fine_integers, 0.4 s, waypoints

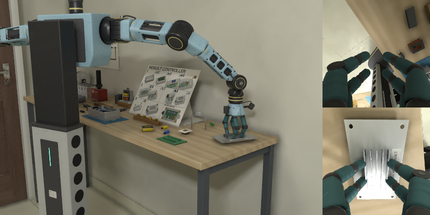R 225 -696 29, 0 1 -100, -63 -78 0, 35, tips 19 -25 130, 19 26 131, -19 26 131, -19 -26 131. L 301 376 182, 0 1 -100, 58 -82 0, 21, tips 18 19 131, 19 -19 131, -19 -19 131, -19 19 131. Base. Camera -1197 -1167 461, 84 49 -21, 50 -86 -1
22497,-69574,2898,-29556,10506,25,3525,1860,-2509,12983,1857,2636,13067,-1857,2588,13111,-1857,-2560,13071,30104,37619,18165,-29889,-9533,-52,2146,1834,1883,13072,1857,-1883,13115,-1857,-1884,13143,-1857,1878,13088,0,0,0

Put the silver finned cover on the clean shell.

24791,-63637,14299,-31126,3683,52,2052,1856,582,11587,1857,-1870,10410,-1857,-2010,10356,-1857,1953,10347,30056,37633,18172,-29892,-9533,-61,2138,1833,1886,13069,1857,-1912,13123,-1857,-1877,13146,-1857,1834,13080,-5,-1,1
